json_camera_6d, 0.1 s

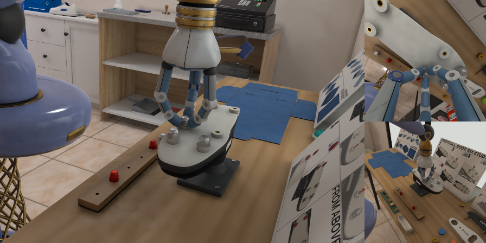R 7 -6 561, -8 92 38, -25 35 -90, 10, tips 0 -12 146, 12 4 145, -13 8 146. Base. Camera 356, 8 -92 -38
{"arm": {"position": [0.007, -0.006, 0.561], "rotation": [0.965, 0.169, -0.199, -0.248, 0.355, -0.902], "gripper": 0.010, "thumb": [0.000, -0.012, 0.146], "index": [0.012, 0.004, 0.145], "middle": [-0.013, 0.008, 0.146]}, "base": [0.000, 0.000, 0.000]}

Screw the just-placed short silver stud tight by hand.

{"arm": {"position": [0.006, -0.007, 0.560], "rotation": [0.962, 0.181, -0.204, -0.258, 0.356, -0.898], "gripper": 0.000, "thumb": [0.000, -0.003, 0.141], "index": [-0.003, 0.003, 0.138], "middle": [0.002, -0.002, 0.137]}, "base": [0.000, 0.000, 0.000]}
